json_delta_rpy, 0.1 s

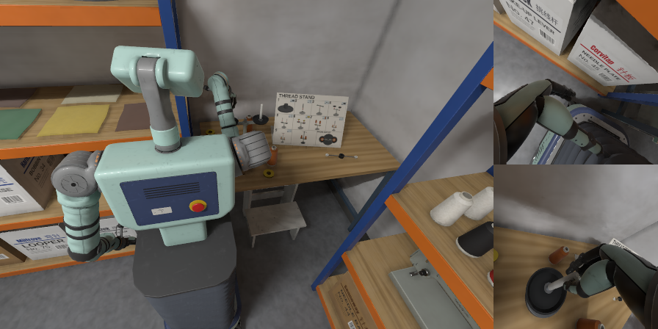R 571 -248 1022, 0 1 -100, 66 -75 0, 7, tips 12 28 105, 21 49 105, 5 47 105. L 195 262 504, 6 -90 -43, -42 -42 81, 81, tips 13 10 103, 18 -89 104, 3 -89 105. Base. Camera -460 -79 1657, 69 -19 -70, -21 -98 6

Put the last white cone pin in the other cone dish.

{"right": {"position": {"x": -0.4, "y": -0.3, "z": -0.1}, "rotation": {"roll": -0.1, "pitch": 0.0, "yaw": 12.0}, "grip": 0.14, "thumb": {"thumb_x": 0.1, "thumb_y": -1.2, "thumb_z": 0.1}, "index": {"index_x": 0.1, "index_y": 1.2, "index_z": 0.1}, "middle": {"middle_x": 0.0, "middle_y": 1.2, "middle_z": 0.0}}}
